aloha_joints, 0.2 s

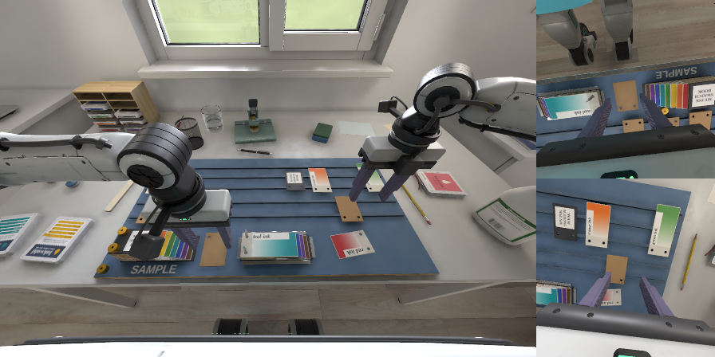R joints 101 57 -98 113 -84 89 -125, 418 -255 87, 0 0 -100, 1 -100 0, 66. L joints 86 41 -86 133 89 -93 -87, 307 129 57, 0 0 -100, -3 100 0, 66. Torso joints 241. Base. Head 0 49. Camera 148 0 457, 66 0 -75, 0 -100 0
[1.502, 0.716, -1.498, 2.318, 1.552, -1.625, -1.512, 0.52, 1.771, 0.999, -1.714, 1.979, -1.465, 1.552, -2.177, 0.52, 0.241, 0.000, 0.000, 0.000, 0.001, 0.850]

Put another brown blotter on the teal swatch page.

[1.457, 0.718, -1.535, 2.318, 1.480, -1.598, -1.514, 0.52, 1.771, 1.000, -1.714, 1.979, -1.465, 1.552, -2.177, 0.52, 0.241, 0.000, 0.000, 0.000, 0.000, 0.849]
